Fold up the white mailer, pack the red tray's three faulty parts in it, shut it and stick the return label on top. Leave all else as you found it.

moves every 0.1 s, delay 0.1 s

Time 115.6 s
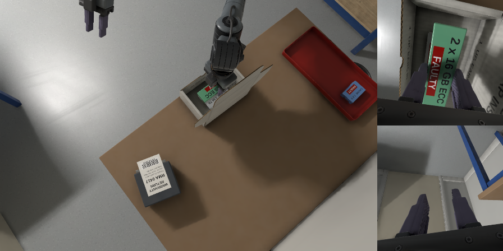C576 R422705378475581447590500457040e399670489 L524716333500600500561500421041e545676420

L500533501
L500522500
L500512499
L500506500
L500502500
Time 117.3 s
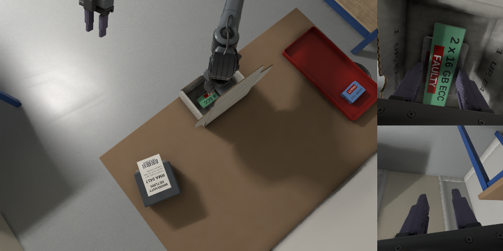C576 R422705378475581447590500457040e399670489 L524728333500600500561500421056e544677422

L510463508
L519471515
L528483523
L535493529
L540498533e515506533
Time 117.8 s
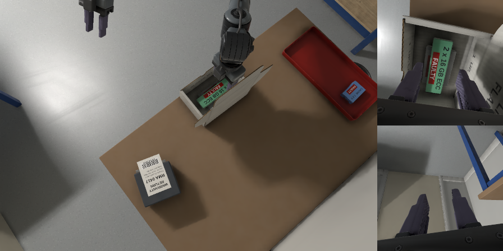C576 R422705378475581447590500457040e399670489 L532712340500600500561500421056e548678427

L542499534e513504534
L542499533
L541500532
L541500529
L542500525
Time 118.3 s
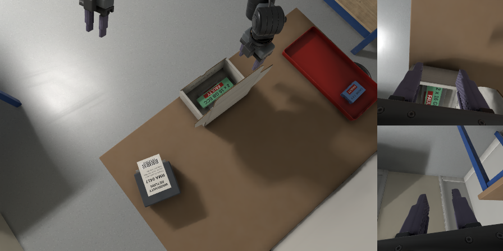C576 R422705378475581447590500457040e399670489 L555711358499600500561500421056e553680445

L544501518
L545501511
L546502503500499499500
L548503495
L549503489500499500500
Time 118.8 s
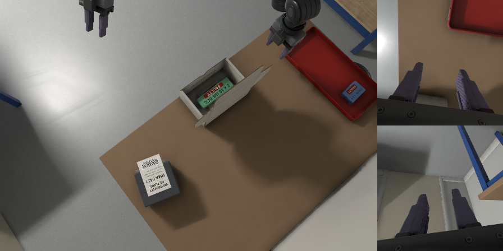C576 R422705378475581447590500457040e399670489 L579712366500600500562500421056e552680449

L550502485500499500500
L550503483500499499500
L550503482500499499500
L550503482500499499500
L550503482500499499500
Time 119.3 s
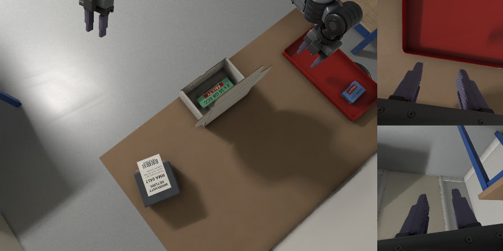C576 R422705378475581447590500457040e399670489 L607714359499600500563501422056e560679433

L550503483500498499500
L550503482
L550504482
L550504482500499500500
L550503483
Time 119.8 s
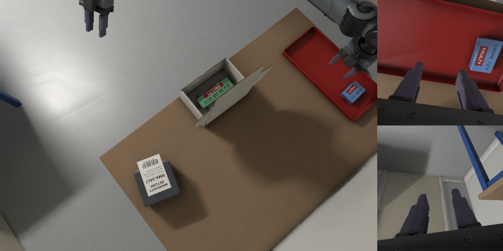C576 R422705378475581447590500457040e399670489 L634716349500600500565500424056e575671416

L548502483499499499500
L540502486
L527502490500499499500
L515501495
L505501498
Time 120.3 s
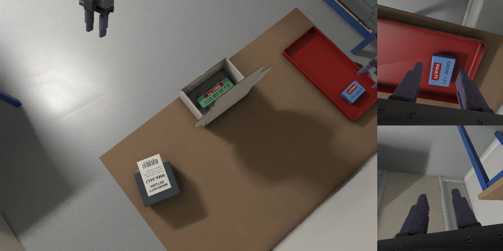C576 R422705378475581447590500457040e399670489 L657717341499600500566501425056e592656404

hold
hold
hold
L496506496500500500511
L491514493
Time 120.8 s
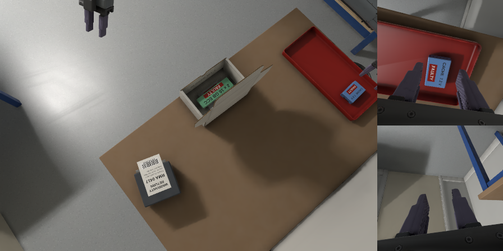C576 R422705378475581447590500457040e399670489 L658717340500600500566500425056e593655403

L486523490500499500500
L485529488
L489528491
L495522495
L498515499
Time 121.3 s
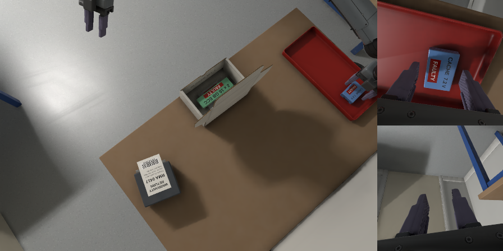C576 R422705378475581447590500457040e399670489 L652730336500600500567500426067e592653399

L500509500
L500504500
hold
hold
hold
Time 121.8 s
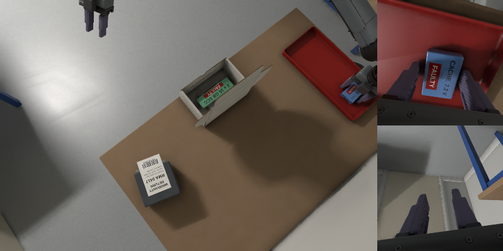C576 R422705378475581447590500457040e399670489 L652734335500600500567500426067e593651398

L500500500499500500494
hold
hold
hold
hold
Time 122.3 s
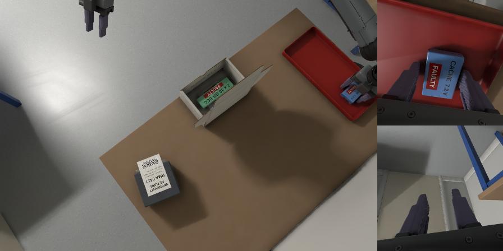C576 R422705378475581447590500457040e399670489 L651734335500600499567500426061e592652399

L500500500500500500494
hold
L500500500500500500494
hold
L500500500500500500494
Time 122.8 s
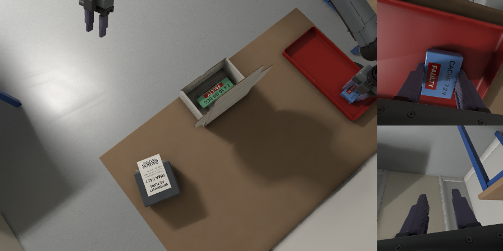C576 R422705378475581447590500457040e399670489 L651734335500600499567500426050e592652399

hold
hold
L500495500
L500487500
L499476500
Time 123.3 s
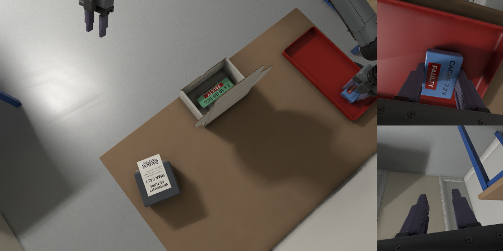C576 R422705378475581447590500457040e399670489 L651733335500600499567499426049e592652399

L496464502
L490462505
L480469509
L469480513501501500500
L460490517
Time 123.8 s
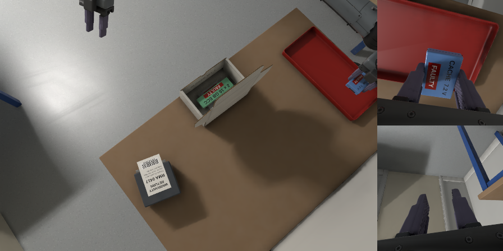C576 R422705378475581447590500457040e399670489 L645716338501600499567499426049e585661405

L455496520501501501500
L453498521
L452498521500501500500e473520532
L452498521500502500500e476517534
L452499521
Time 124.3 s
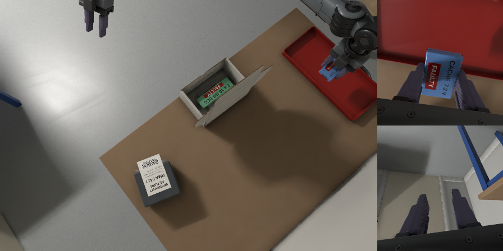C576 R422705378475581447590500457040e399670489 L620713349501600499565499424049e570674420

L452499521501501501500
L452499521501502501500
L452498521
L452498520500501500500
L452499519500501500500
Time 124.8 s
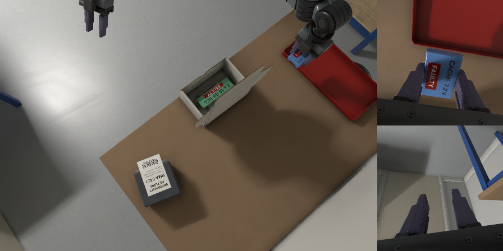C576 R422705378475581448590500457040e399670489 L594712361501600500563499423049e558679438

L453499514500501501500
L454499507500501501500
L455499499
L457499491500501500500
L458500484
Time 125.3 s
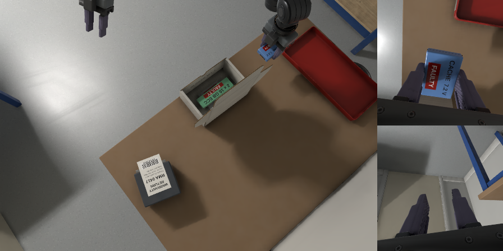C576 R422705378475581448590500457040e399670489 L569711365501600500562499422049e553680451

L459500476
L459500471
L459500468
L460500467
L460500467
